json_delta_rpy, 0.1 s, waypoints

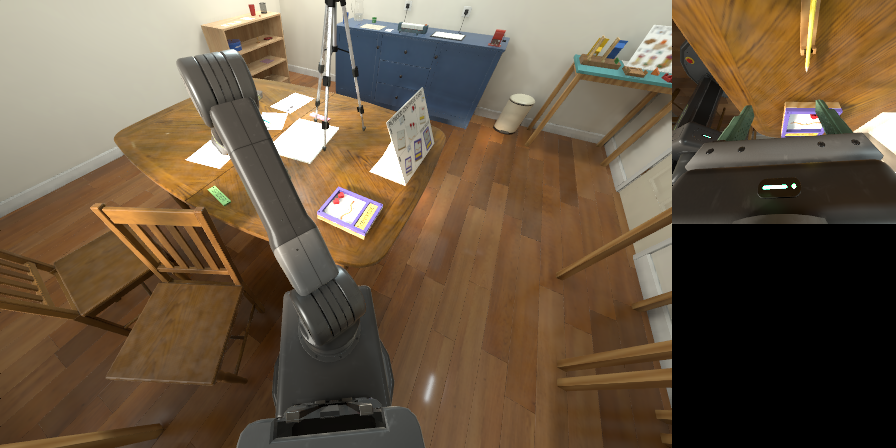R 572 156 138, -19 -40 -90, 90 -44 1, 90. Base. Camera -93 -4 725, 61 -5 -79, -8 -100 0

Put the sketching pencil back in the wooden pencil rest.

{"done": true}
